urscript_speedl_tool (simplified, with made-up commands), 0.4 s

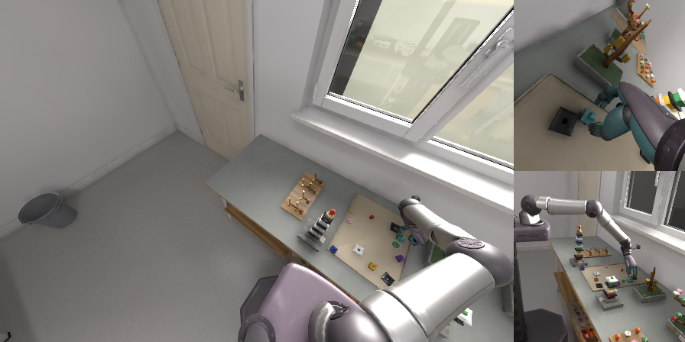R 741 876 248, -1 100 0, 78 0 -63, 40, tips 15 19 125, 24 74 126, 6 74 125, -10 40 66, -22 39 60. Base. Camera 933, 0 80 60, 100 0 0

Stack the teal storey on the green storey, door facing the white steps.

speedl(in_tool([0.001, 0.000, 0.073, 0.00, 0.00, 0.00]), a=5)
rq_move(165)
set_thumb([0.000, 0.012, 0.000])
set_index([0.000, -0.014, 0.000])
set_middle([0.000, -0.012, 0.000])
set_ring([0.000, 0.000, 0.000])
set_little([0.000, 0.000, 0.000])
set_base([0.000, 0.000, 0.000])
